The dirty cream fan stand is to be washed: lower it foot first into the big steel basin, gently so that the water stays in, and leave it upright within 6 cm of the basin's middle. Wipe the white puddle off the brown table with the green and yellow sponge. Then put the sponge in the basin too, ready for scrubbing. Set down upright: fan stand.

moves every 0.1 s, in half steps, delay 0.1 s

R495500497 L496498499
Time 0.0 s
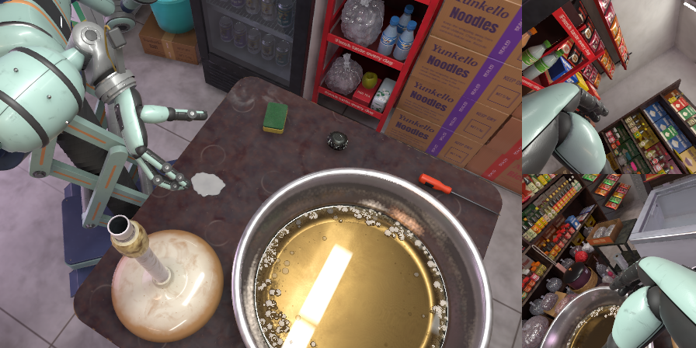C563 R473650337587548493479525406096t515488623i521606624m504606625r487607622e390622297 L485673482560495421421504439096t515512623i521394624m504394625r487393622e385743515

R507496502499498504500t500503501i500497501m500496500r500496500e524466526
R524494510495496512500t500507501i500493501m500493500r500493500e535446542
R547494518493494519500t500510501i500490501m500490500r500490500e557436554
R570494526493490525500t500506500i500495500m500490500r500495500
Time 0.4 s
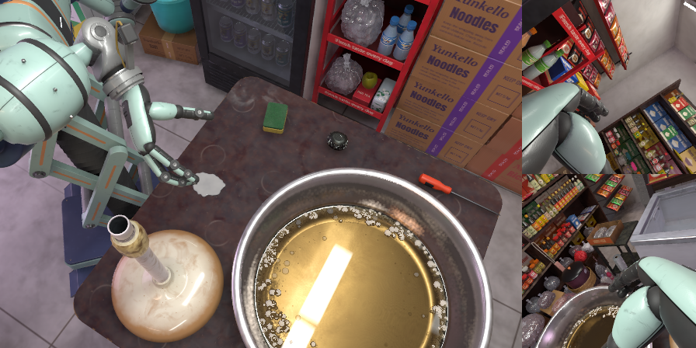C563 R479650339583555494479521404088t515495624i521598626m504599625r488599622e393614302 L484673482561495421421504439096t515512623i521394624m504394625r487393622e385742515

R585492530494488531500t500505500i500496500m500495500r500495500 L500500500
R592494532495486533500t500502500i500499500m500499500r500496500
R594494531499484532500t500513501i500492501m500497500e607474567
R591494528503484532500t500502500i500499500m500498500r500499500e610494558
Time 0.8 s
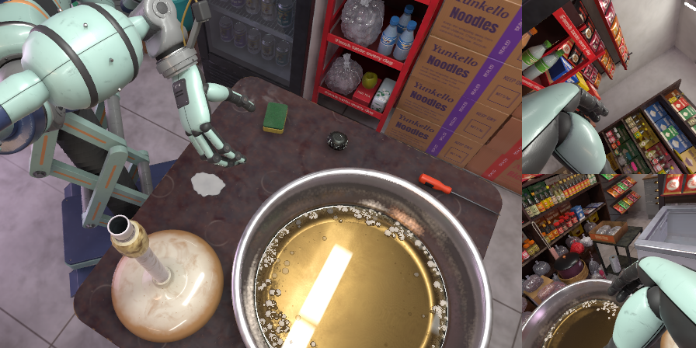C563 R499649347567574499484513402076t515502625i521593626m504594625r488594622e409606314 L485673482561495421421504439096t515512623i521394624m504394625r487393622e385742515

R588498523507482531500t500504500i500499500r500499500e609514548
R584500518510482528500t500496499e601518546
R576504510512480526500
R566502504515478525500t500497500
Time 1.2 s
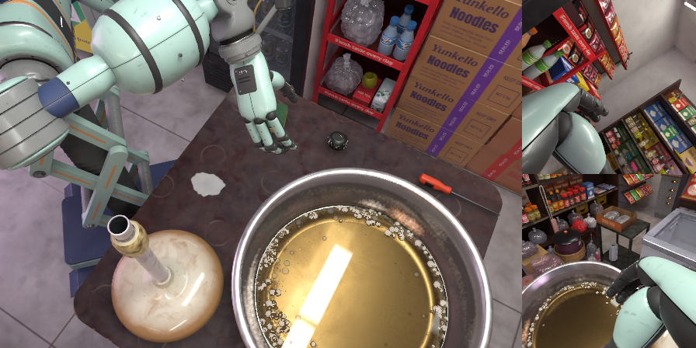C563 R518650352547587512494517402074t515503624i521592626m504592625r488593622e426608322 L485673482561495421421504439096t515512623i521394624m504394625r487393622e385742515

R553506495517478522500
R542508486518478520500
R529512477519476517500
R516518468521476515500
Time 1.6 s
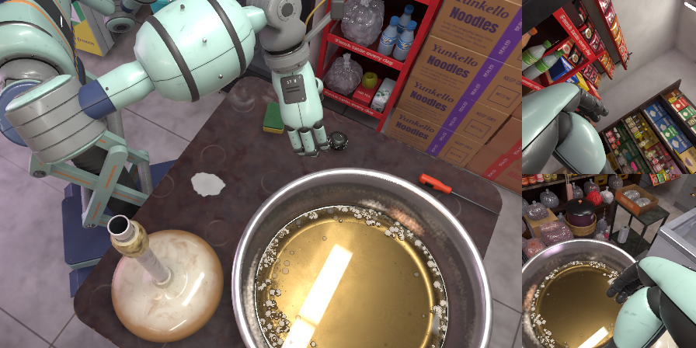C563 R528653351528591531507530405075t515501624i521592626m504592625r488593622e434613323 L485673482561495421421504439096t515512623i521394624m504394625r487393622e385742515

R503522458522474512500
R489526447521472509500
R473530435522472504500
R460534426523472500500
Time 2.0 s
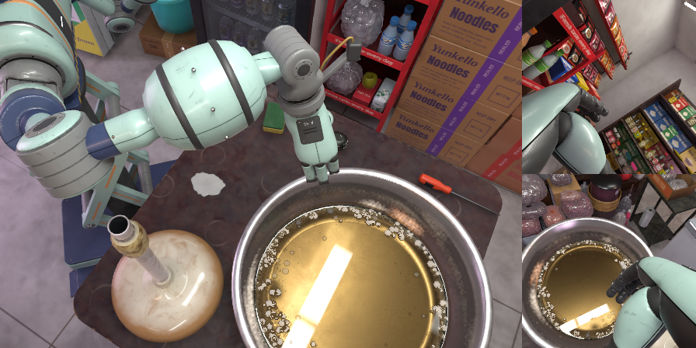C563 R526659341513585550523547415075t515501625i521592626m504592625r488593622e433623312 L485673482560495420421504439096t515512623i521394624m504394625r487393622e385742515

R448538419520472496500e477574434
R441540417517474493500
R435544419516476491500
R430544422516476489500
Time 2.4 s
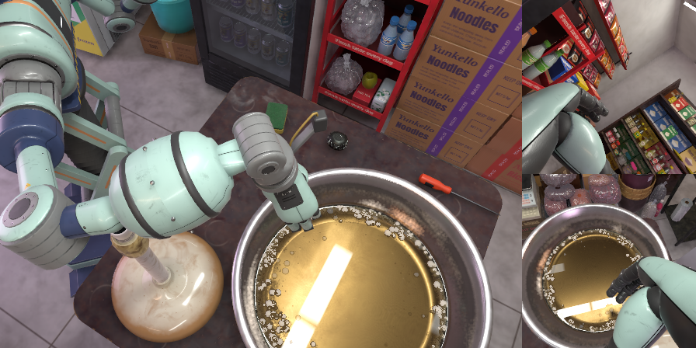C563 R515667324506577564543556429075t515501625i521592626m504592625r488593622e421644294 L485673482560495420421504439096t515512623i521394624m504394625r487393622e385743515

R427544425515478485500
R425544428512480484500
R425546432510480483500e479628493
R424546436509480481500
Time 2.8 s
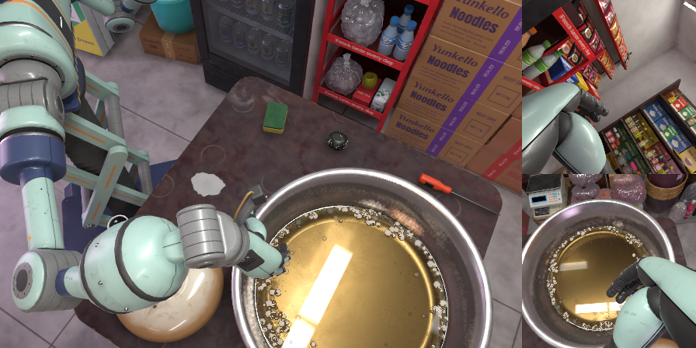C563 R500676308505569572560555442075t515501625i521592626m504592625r488593622e413679288 L485673482560495420421504439096t515512623i521394624m504394625r487393622e385742515

R422544439509482481500e467592509
R421544441509484479500e452572507
R417544443506484476500e437556504
R413544444507486473500e424546505
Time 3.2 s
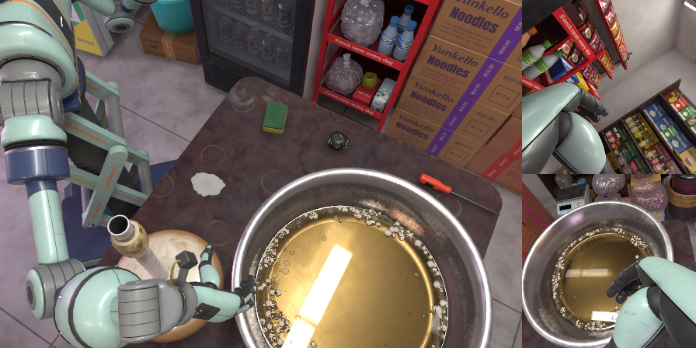C563 R483687295509564577576546454075t515501625i521592626m504592625r488593622e401701290 L485673482560495420421504439096t515512623i521394624m504394625r487393622e385743515

R412542448506488471500e417540507
R410542455506490469500e412534513
R406544462506492469500e422544524
R401542468507494467500e440556538
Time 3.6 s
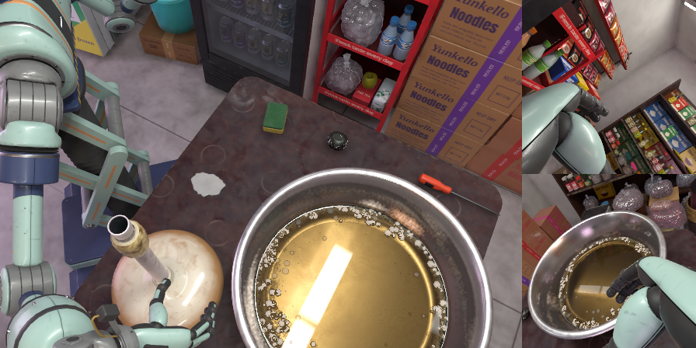C563 R464696285517557580588528461075t515501625i521592626m504592625r488593622e380712295 L485673482560495420421504439096t515512623i521394624m504394625r487393622e385742515

R400544478507498465500
R402544492507502465500
R404544513506508469500
R408542535506514471500
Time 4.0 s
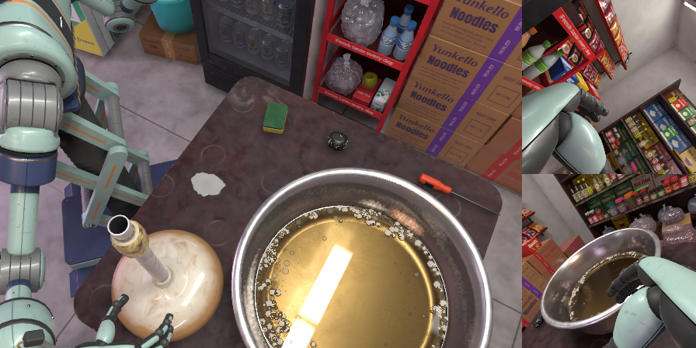C563 R443706284533547582591506460075t515501625i521592626m504592625r488593622e368729310 L485673482560495421421504439096t515512623i521394624m504394625r487393622e385742515

R422538555508520477500
R441534571509526487500
R462526565507524496500e485552600
R480516547506516500500
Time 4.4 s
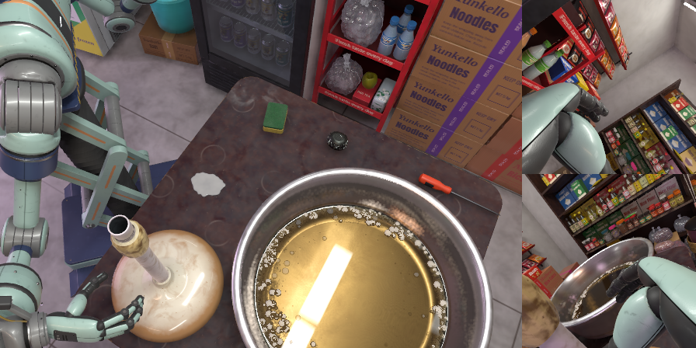C563 R431713297553538576583498444075t515501625i521592626m504592625r488593622e359743335 L485673482560495421421504439096t515512623i521394624m504394625r487393622e385742515

R491508526505510503500
R496504507
hold
R498500499
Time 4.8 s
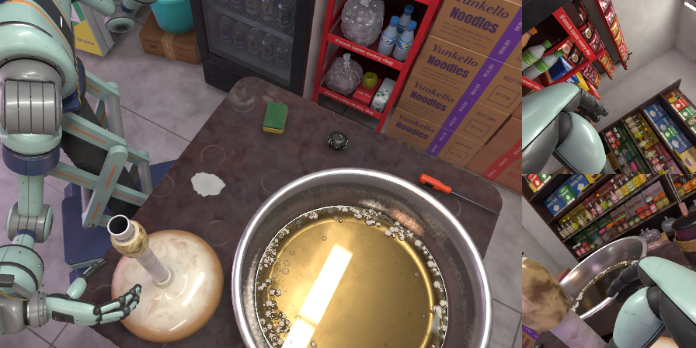C563 R430714301556538574580500440075t515501625i521592626m504592625r488593622e358745340 L485673482560495421421504439096t515512623i521394624m504394625r487393622e385743515

hold
hold
L498498499
R495500497
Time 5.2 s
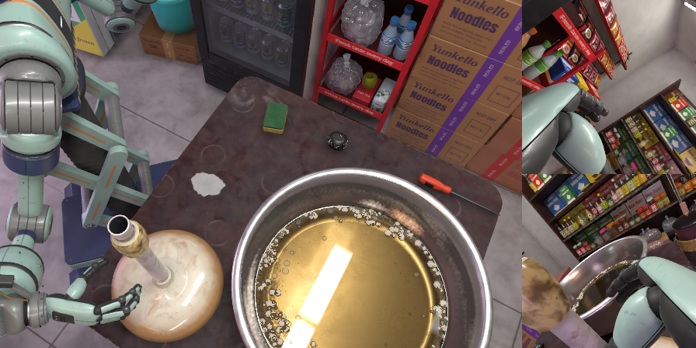C563 R430714301555538574580500440075t515501625i521592626m504592625r488593622e358745340 L485673482560495421421504439096t515512623i521394624m504394625r487393622e385743515

hold
hold
R499500502i500502500
R506496513t500503500i500498500m500496500r500496500
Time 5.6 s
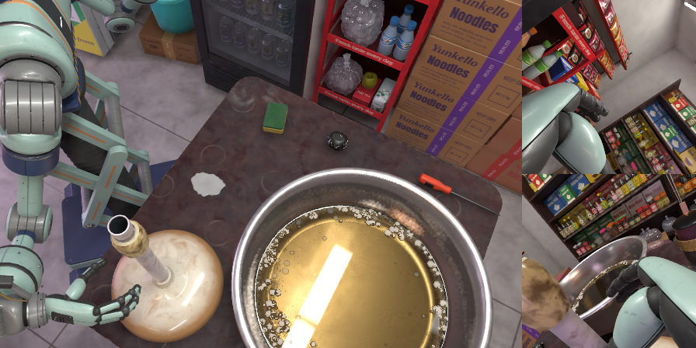C563 R430714301555538574580500440076t515501625i521593626m504592625r488593622e358745340 L485673482560495421421504439096t515512623i521394624m504394625r487393622e385742515

R514492527t500504500m500495500r500495500
R521492538t500504500m500495500r500495500
R525492543t500504500i500497500m500495500r500495500
R527492544t500504500m500495500r500495500
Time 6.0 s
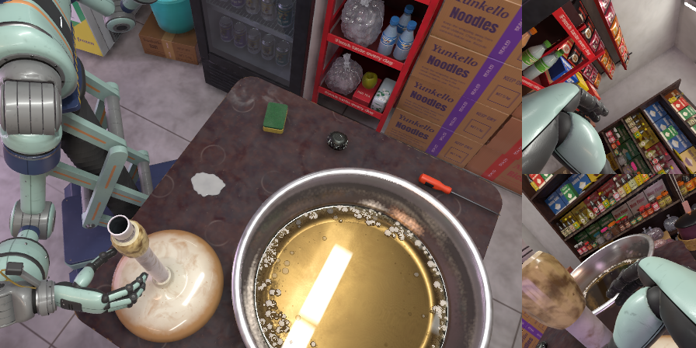C563 R435712309555538574580501440067t515506625i521590626m504586625r488587622e359747344 L485673482560495421421504439096t515512623i521394624m504394625r487393622e385743515

R527496542t500504500i500497500m500495500r500495500
R522498533t500504500i500497500m500495500r500495500
R515498523t500504500i500497500m500495500r500495500
R506500513t500504500i500497500m500495500r500495500
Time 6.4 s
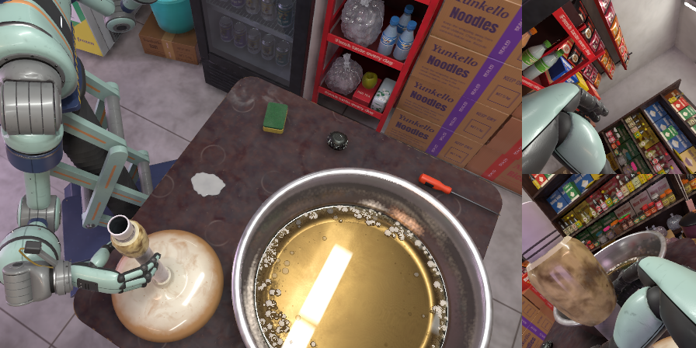C563 R440712317555538574580501440057t515511625i521586626m504579625r488580622e361748347 L485673482560495421421504439096t515512623i521394624m504394625r487393622e385743515

Rt500504500i500497500m500495500r500495500
R498500499t500504500i500497500m500495500r500495500
Rt500504500i500496500m500495500r500495500
Rt500504500i500496500m500495500r500495500
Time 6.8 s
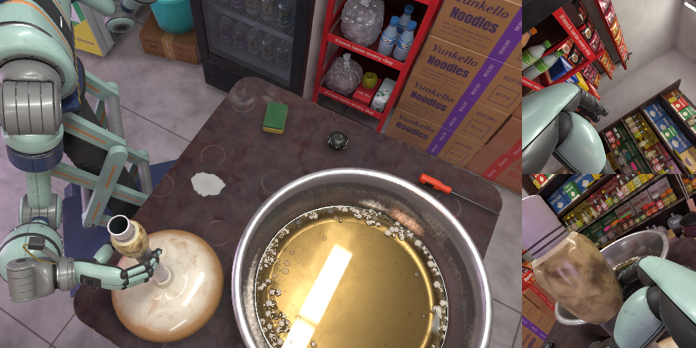C563 R440712317555538574580501440047t515515625i521582626m504573625r488574622e361749348 L485673482560495421421504439096t515512623i521394624m504394625r487393622e385743515

Rt500504500i500496500m500495500r500495500
Rt500504500i500495500m500495500r500501500
Rt500505500i500495500m500495500r500501500
Rt500505500i500494500m500500499
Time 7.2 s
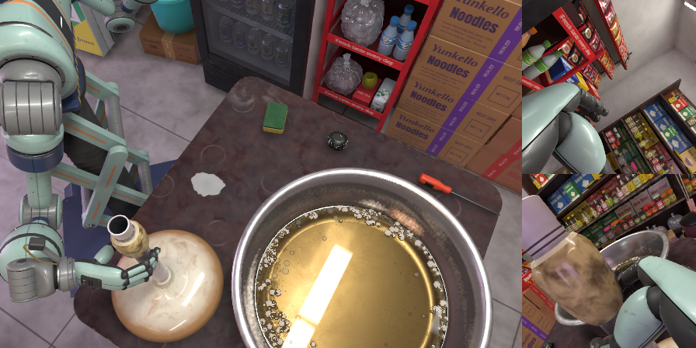C563 R441712317555538574580500440036t515520625i521576626m504568626r488573622e361749348 L485673482560495421421504439096t515512623i521394624m504394625r487393622e385743515

Rt500505500i500494500
Rt500505500i500493500
Rt500505500i500493500
Rt500505500i500499500m500500501
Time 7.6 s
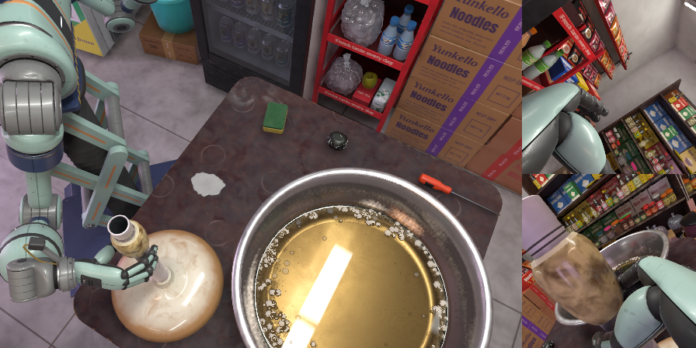C563 R441712317555538574580501440027t516527625i521569626m504569625r488573622e361749348 L485673482560495421421504439096t515512623i521394624m504394625r487393622e385742515

Rt499505500
R496498499499500498500t500506498i500493498m500499499r500498499
Rt502520493i500483496m500494498r500496499
Rt503531487i499477493m500490497r500494499
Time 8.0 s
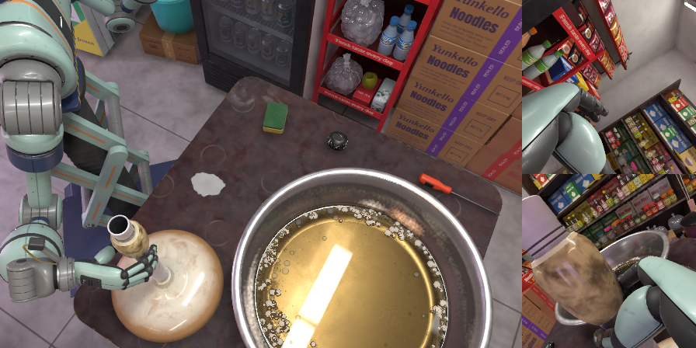C563 R441712317555537574580500440022t516530624i521565625m504569625r488572621e361749348 L485673482560495421421504439096t515512623i521394624m504394625r487393622e385743515

Rt504535483i499479492m500490496r500494499
R494496500i500483494r500494499
R493486498i500485495
R493474496t503534484r501494499
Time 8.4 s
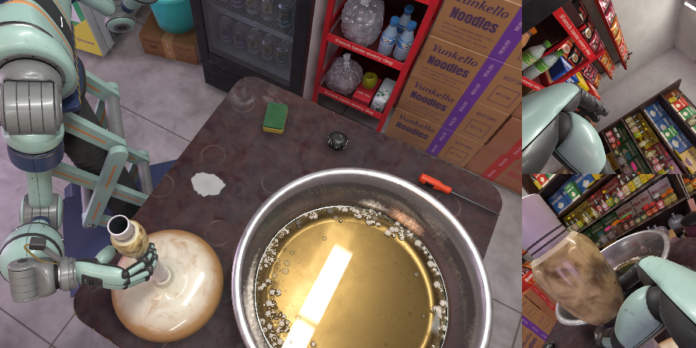C563 R441712317555537575580501440018t515531623i520561623m504567624r487571621e361749348 L485673482560495421421504439096t515512623i521394624m504394625r487393622e385743515

R493456498i500483494r501495499
R494440500e519490451
R492418500e521484434
R492404500
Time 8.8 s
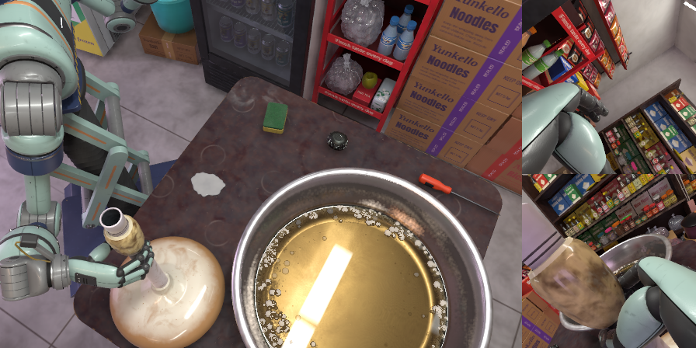C563 R440701317556536575580501440016t509532623i520560623m504566624r488572622e363746340 L485673482560495421421504439096t515512623i521394624m504394625r487393622e385743515

R489394499
R489388499
R490384501
R494384500
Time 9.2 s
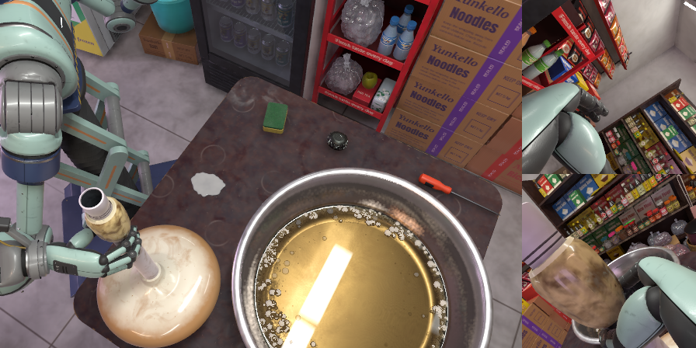C563 R439679317555537575580501440016t511531623i520560623m504566624r488571622e364736320 L485673482560495420421504439096t515512623i521394624m504394625r487393622e385742515

R504394499
R518406497
R537424498498506499500
R553442497498514499500
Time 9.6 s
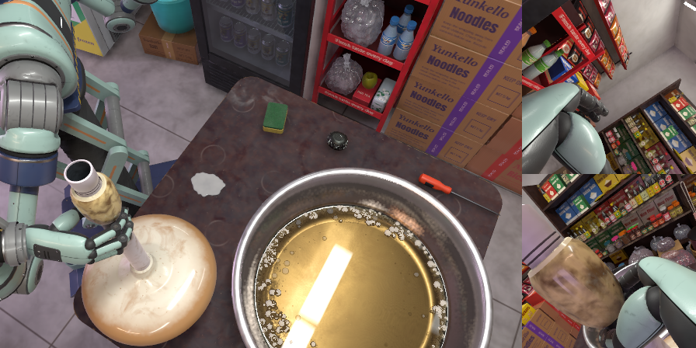C563 R445661316556537574579502439016t511532623i520560623m504565624r488571621e370721303 L485673482560495421421504439096t515512623i521394624m504394625r487393622e385742515

R568462499495518497500
R579478498495520497500
R574488498496518499500
R560490498496514499500
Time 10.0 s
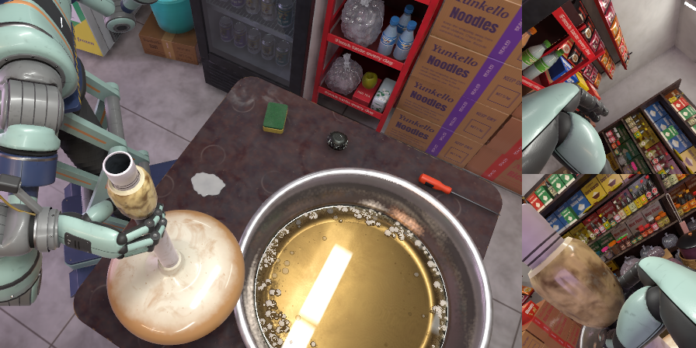C563 R462657316565537566571502429016t510532623i520560623m504566624r488571622e375714297 L485673482561495421421504439096t515512623i521394624m504394625r487393622e385742515

R539490497496512499500
R522490498496508499500
R506490498
hold
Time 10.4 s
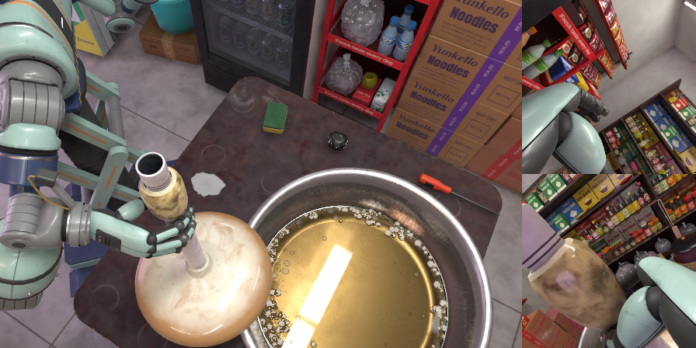C563 R470657315569536563567502426016t510532623i520560623m504566624r488572622e377712295 L485673482560495421421504439096t515512623i521394624m504394625r487393622e385742515

R489490499494502502500
hold
R492488500494500500500
R492488500494500500500
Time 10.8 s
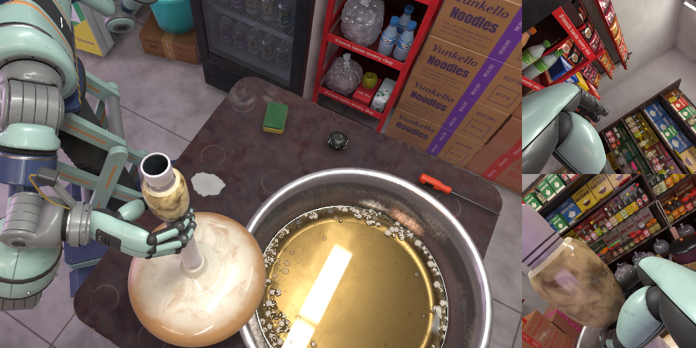C563 R470657315569537562566501425016t511531623i520560623m504565624r488571622e377712295 L485673482560495421421504439096t515512623i521394624m504394625r487393622e385742515

R498488499494502500500
R510490499494504502500
R525490499494508502500
R541490499494512500500
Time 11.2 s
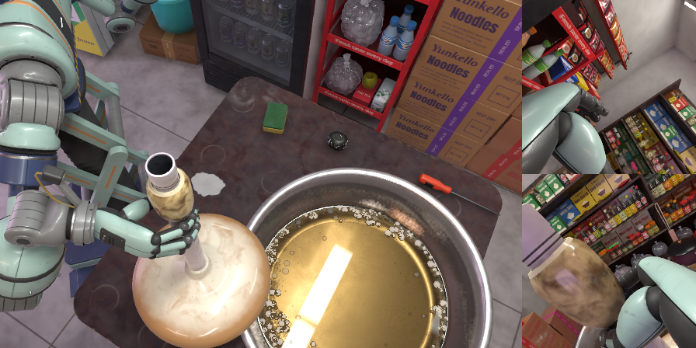C563 R474657314571538559564501423016t511532623i520560623m504565624r488571622e379710294 L485673482560495421421504439096t515512623i521394624m504394625r487393622e385742515

R559488496494516500500
R577488495496522499500
R590488495496524499500
R595490496494526500500
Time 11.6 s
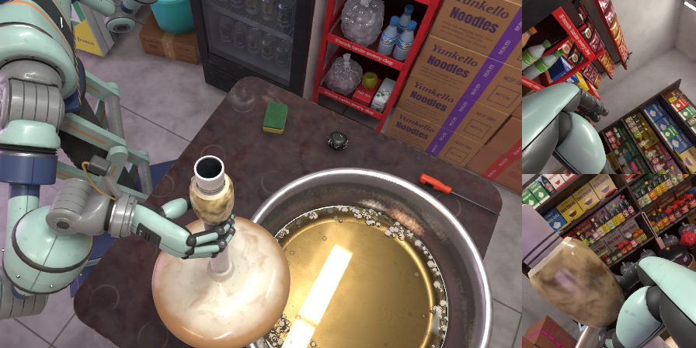C563 R492657313579538548552501414016t511531623i520560623m504565624r488571622e387701289 L485673482561495421421504439096t515512623i521394624m504394625r487393622e385742515

R598488495494526500500
R598486495496528499500
R596484495496528499500
R594484494494528500500
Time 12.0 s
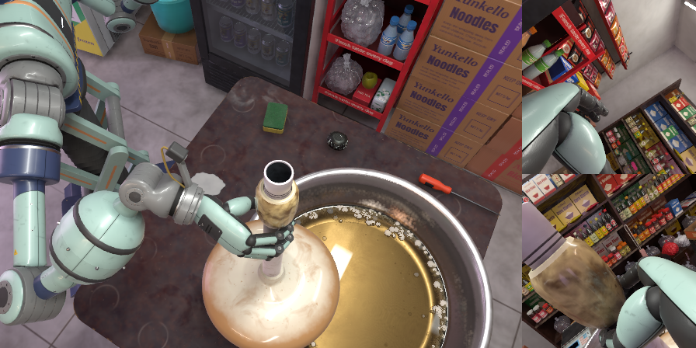C563 R516658310587537532534501406016t510531623i520560623m504565624r488571622e401684286 L485673482561495421421504439096t515512623i521394624m504394625r487393622e385742515

R596484494494528502500
R596484494496528501500
R596482494496528499500
R595486496494528500500e613390561
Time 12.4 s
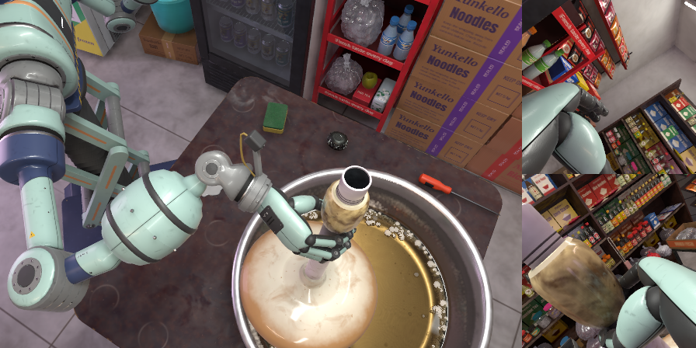C563 R540658308592537514514501401016t511531623i520560623m504565624r488571622e419662289 L485673482561495421421504439096t515512623i521394624m504394625r487393622e385743515

R586494496496528501500e611398576
R570512499496524501500e600412582
R548522495496520499500e585432578
R527540494496512501500e569452568
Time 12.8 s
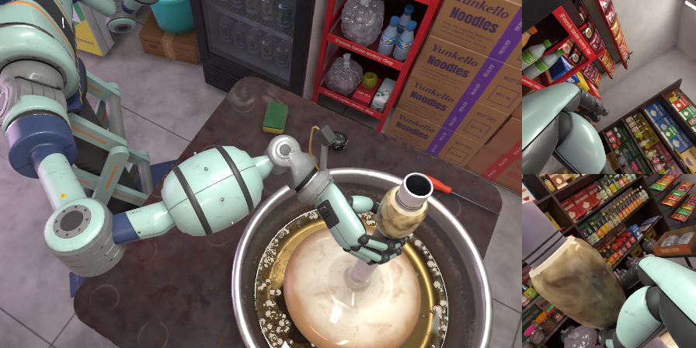C563 R559665307593537498498500400016t511531623i520560623m504565624r488571622e436647301 L486673482561495421421504439096t515512623i521394624m504394625r487393622e385743515

R511554495e556468557
R498562494e548474551
R490562494e545478549
R486562496e548482553
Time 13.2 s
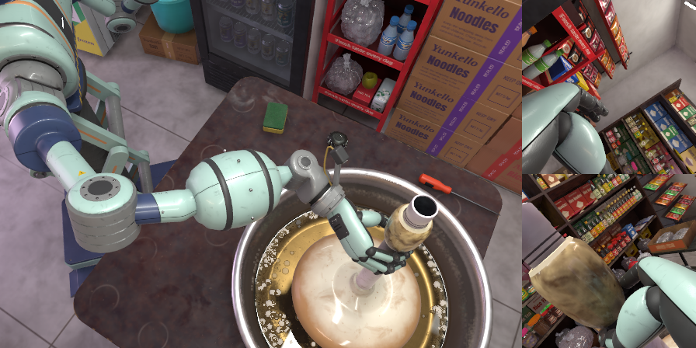C563 R563682306593536496496500400016t511531623i520560623m504565624r488571622e441643308 L485673482560495421421504439096t515512623i521394624m504394625r487393622e385742515

R487562499e551492554
R489550499e550498552
R489536499e545500549
R487522499e540500545
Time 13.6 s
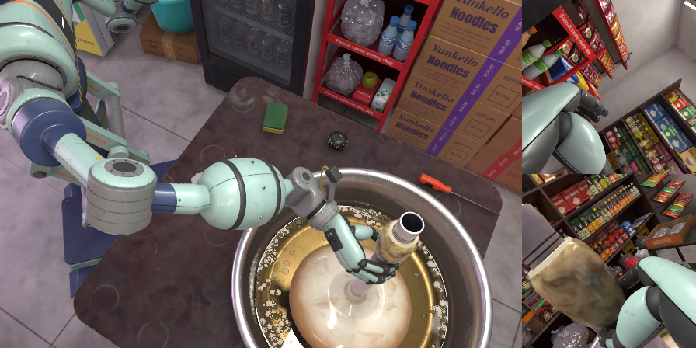C563 R563697306593536496496500400016t511531623i520560623m504565624r488571622e447642313 L486673482561495421421504439096t515512623i521394624m504394625r487393622e385743515

R485512500e536506538
R485508500e532510532
R485508500e529514527
R487508499e529514527
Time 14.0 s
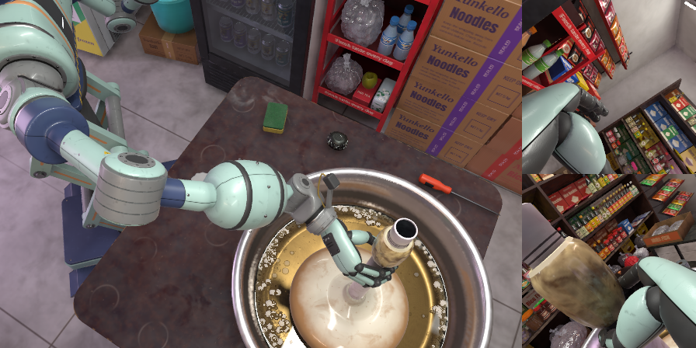C563 R563702306593536496495500400016t511531623i520560623m504565624r488571622e449643315 L485673482560495421421504439096t515512623i521394624m504394625r487393622e385743515

R489506499e529512529
R490508501497500505500
R488508501
R488504501497500505500e532512532
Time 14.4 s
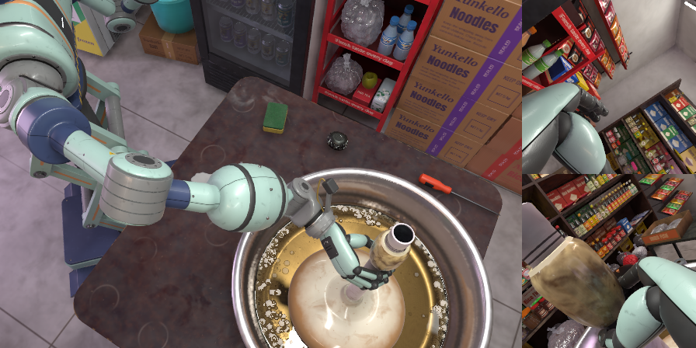C563 R563707306593537496495500400016t511531623i520560623m504565624r488571622e451645316 L485673482560495421421504439096t515512623i521394624m504394625r487393622e385742515

R490504501e534508538
R490502501e532506539
R487500499e531508535
R490502501e527512530
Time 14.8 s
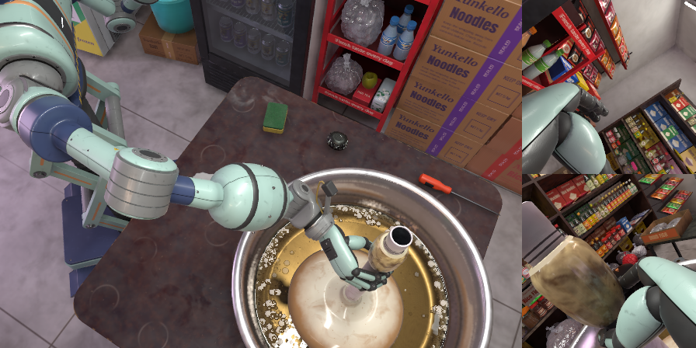C563 R562709306593537495495500400016t512532623i520560623m504565624r488571622e452644319 L485673482560495421421504439096t515512623i521394624m504394625r487393622e385743515

R492506500e527516528
R491510498e529520527
R491508498e526518526
Re524518526
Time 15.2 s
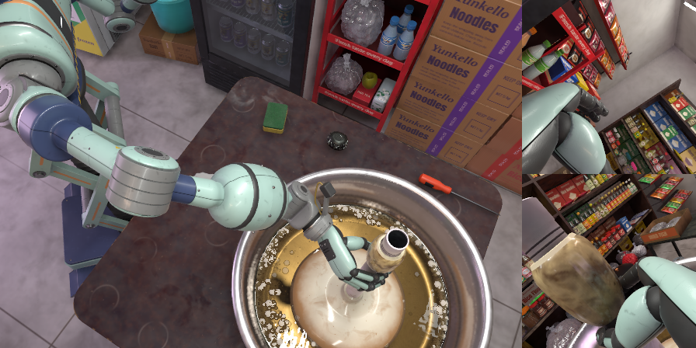C563 R562711306593537496495500400016t514531623i520560623m504565624r488570622e453645319 L485673482560495421421504439096t515512623i521394624m504394625r487393622e385742515

R493500498t503534485m500494498r500495499
hold
hold
R492490502497500503500
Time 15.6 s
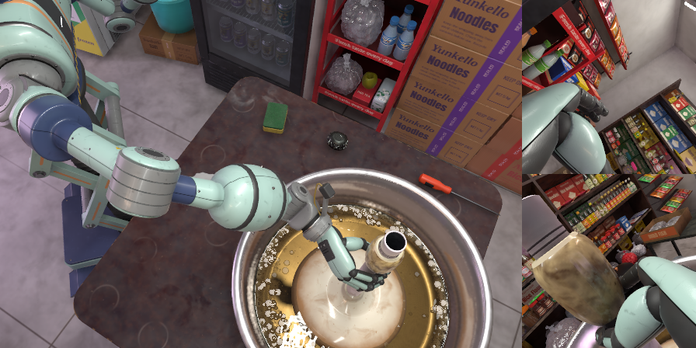C563 R562712306593537496495501400016t515531623i520560623m504565624r488569622e453645319 L485673482560495421421504439096t515512623i521394624m504394625r487393622e385743515

R494490502
Rt502534485
hold
hold
